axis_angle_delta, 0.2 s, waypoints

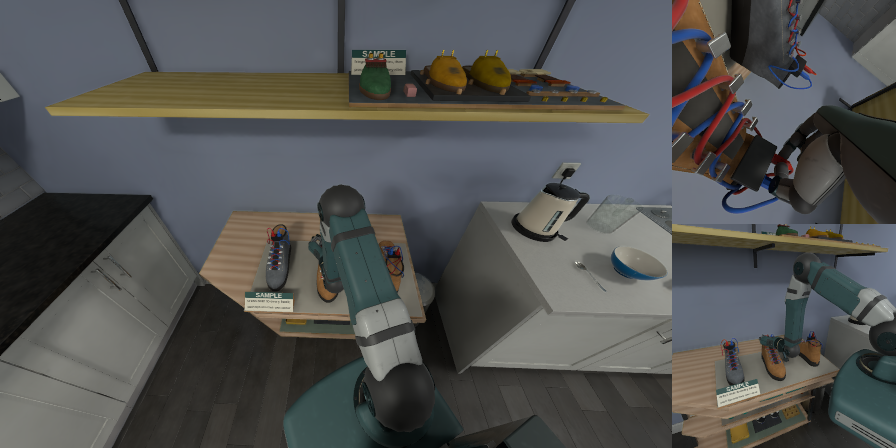R 635 -108 196, 71 -69 -13, 70 70 13, 0, tips 16 34 107, 19 53 110, 7 45 63. Base. Head -25 44. Camera 13 138 900, 66 -31 -69, -43 -90 0

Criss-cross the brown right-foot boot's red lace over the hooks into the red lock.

position: 0.0 -0.1 -0.8; rotation: 0.79 0.45 0.41 0.2; gripper: 0.0; thumb: 0.4 1.8 -1.1; index: 0.5 -2.0 -1.6; middle: 0.0 0.0 0.0
head: 0.1 0.0
